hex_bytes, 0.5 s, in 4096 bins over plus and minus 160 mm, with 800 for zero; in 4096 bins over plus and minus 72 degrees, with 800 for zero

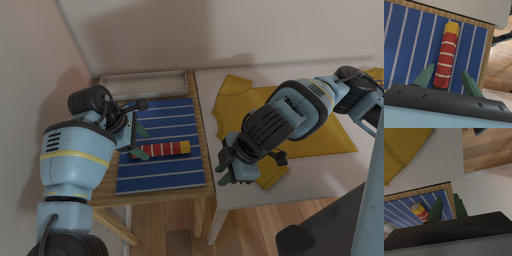R 76 523 235, -33 94 -4, 12 0 -99, 26. L -140 539 338, 40 92 5, 11 0 -99, 66. Base. Camera 612, 0 80 60, 100 0 0

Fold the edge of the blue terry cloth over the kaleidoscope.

800800800800800800C2980781E7C18007E680465F800800800
